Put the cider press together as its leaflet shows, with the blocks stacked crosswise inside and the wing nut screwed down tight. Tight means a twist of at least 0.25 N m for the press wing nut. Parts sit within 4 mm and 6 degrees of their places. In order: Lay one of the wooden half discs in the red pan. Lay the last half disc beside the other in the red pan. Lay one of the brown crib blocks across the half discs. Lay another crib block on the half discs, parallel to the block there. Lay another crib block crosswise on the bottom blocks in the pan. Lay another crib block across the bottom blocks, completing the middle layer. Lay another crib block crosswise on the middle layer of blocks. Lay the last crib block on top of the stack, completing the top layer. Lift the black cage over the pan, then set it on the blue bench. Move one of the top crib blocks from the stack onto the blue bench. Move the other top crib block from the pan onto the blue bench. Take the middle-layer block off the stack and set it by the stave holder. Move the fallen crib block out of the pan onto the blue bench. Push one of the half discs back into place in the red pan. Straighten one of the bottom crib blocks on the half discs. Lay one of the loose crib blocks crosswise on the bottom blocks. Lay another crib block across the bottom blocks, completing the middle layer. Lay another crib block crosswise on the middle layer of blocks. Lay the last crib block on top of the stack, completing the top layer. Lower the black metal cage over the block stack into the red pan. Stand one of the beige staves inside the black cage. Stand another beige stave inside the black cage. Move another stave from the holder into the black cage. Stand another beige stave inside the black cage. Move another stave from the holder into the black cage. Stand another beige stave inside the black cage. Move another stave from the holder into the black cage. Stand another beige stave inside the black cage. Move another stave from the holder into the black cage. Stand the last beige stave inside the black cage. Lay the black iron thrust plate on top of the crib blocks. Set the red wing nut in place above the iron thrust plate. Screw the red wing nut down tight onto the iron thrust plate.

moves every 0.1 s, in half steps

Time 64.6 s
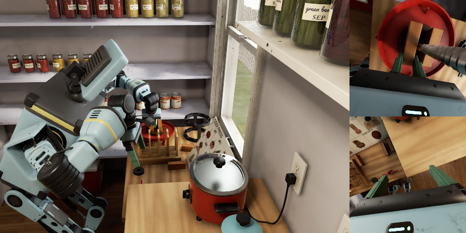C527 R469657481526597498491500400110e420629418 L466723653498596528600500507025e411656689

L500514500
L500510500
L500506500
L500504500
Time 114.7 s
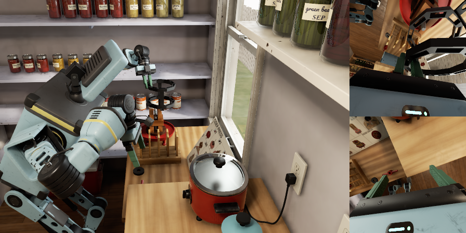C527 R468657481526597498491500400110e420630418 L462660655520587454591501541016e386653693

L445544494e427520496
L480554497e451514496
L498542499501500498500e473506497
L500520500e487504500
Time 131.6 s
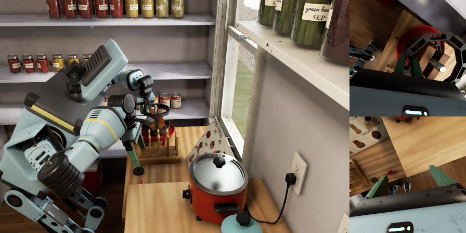C527 R469657481526597498491500400110e420630418 L455699654492597524592498538016e401653692

hold
L500490500
L502482501499500497500
L503474499
L501468498
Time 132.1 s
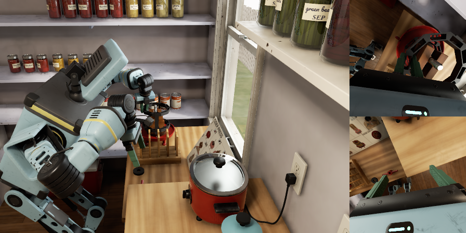C527 R469657481526597498491500400110e420630418 L455696654492597523592499538016e401653692

L501462498
L502460501
L500462500
L501466498
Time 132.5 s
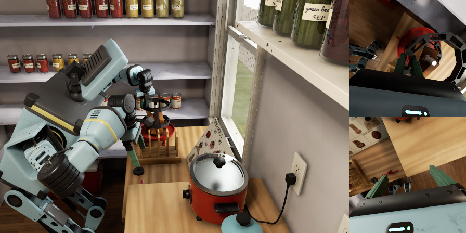C527 R469657481526597498491500400110e420630418 L455690654491597523592499539016e402652692

L501472498
L503478499e504492499
L503482499499500496500e503492499
L501484496
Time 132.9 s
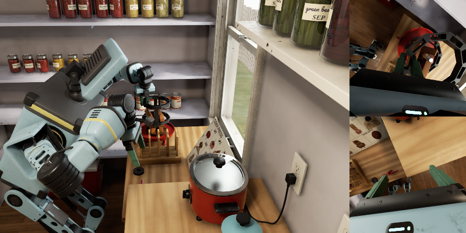C527 R469657481526597498491500400110e420629418 L456685654492597523592499539016e404651691

L501486498
L503480499
L503478497
hold
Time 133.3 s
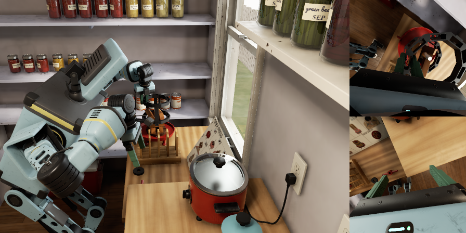C527 R469657481526597498491500400110e420629418 L456682654492597522592499539016e404649691

Le503490499
Le500492500
Re499500502 Le494488500
hold
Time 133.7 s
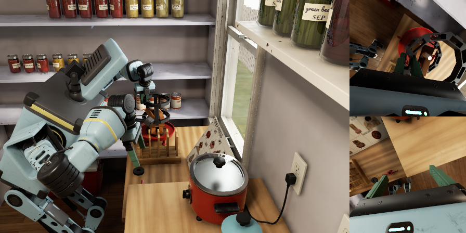C527 R469657481526597498491500400110e420629418 L456682654492597523592499539016e404647691

hold
hold
hold
R500498500e504506501
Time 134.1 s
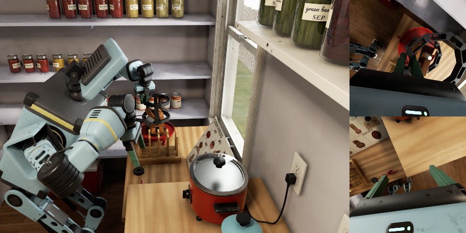C527 R469657481526597498491500400110e420629418 L456681654492597523592499539016e403647691

R498494499e509514503 L502496501e497496501
R498486499e514514503 Le496488501
R501478498e513506505 Le497484501
R501476498e511500504 L501498498e496480501
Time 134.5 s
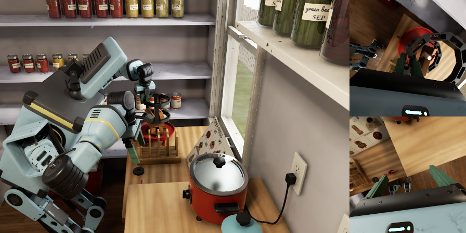C527 R469653481526597498491500400110e422631419 L456681654492597523592498539016e403645691

R498472499e511494506 Le494476500
R498466499e509486505 Le494472500
R498462499501500498500e506480506 L500498500e494470500
R500458500e506476506 Le494466500
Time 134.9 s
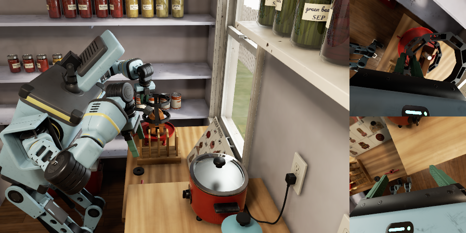C527 R468645481527596498491500400110e424628420 L456682654492597523592498539016e402639691

R500458500e506474508 Le494462500
R500458500e504470508 Le496458501
R498458499498500499500e502468507 Le496454499
R498458499e499468508 Le498452499
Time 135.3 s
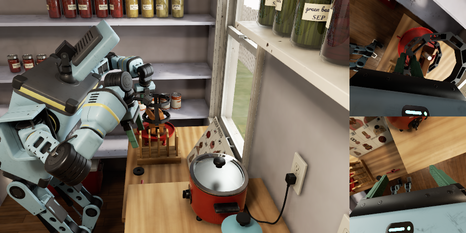C527 R468636481527596497491500400110e425622421 L456682654492597523592499538016e401630691

R498462499e497470508 Le499454497
R501466498e496472505 L500494500e501456498
R501472498e496476505 Le501460498
R500476500e498482506 Le501466498
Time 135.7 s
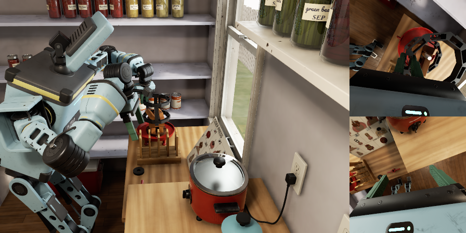C527 R468629481527596497491500400110e424616423 L456682654492597522592499538016e401620691

R500480500e498488506 Le501474498
R500488500 L500492500
R501496498501500503500
R501502498
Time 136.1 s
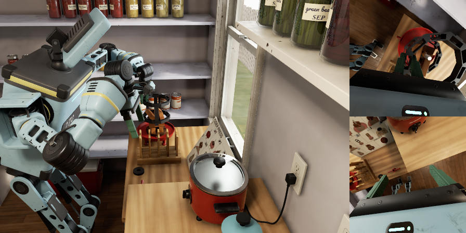C527 R469627481526597498491500400110e424615424 L456682654492597522592499538016e401617691

hold
hold
hold
L503490499
L502486501
